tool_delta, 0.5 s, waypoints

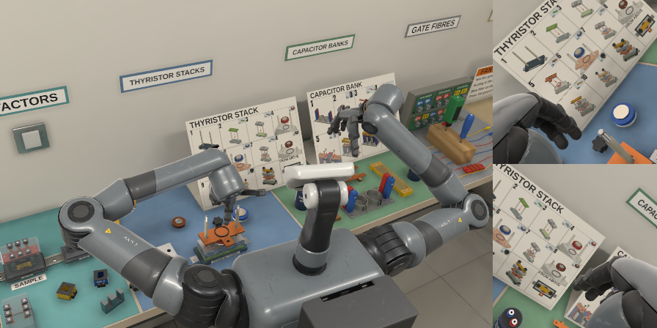R 344 806 1150, 0 100 0, -39 0 92, 96, tips 17 -13 122, 29 106 123, 6 107 125, -18 107 121. L 6 960 995, 0 100 1, 18 1 -98, 62, tips 17 -7 124, 27 -86 125, 6 -87 124, -13 -41 67. Base. Camera 1126, 4 62 78, 100 -7 0

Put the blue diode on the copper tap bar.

R500500500 L544432465499496496505t500503500i500497500m500497500r500500499 B500500500
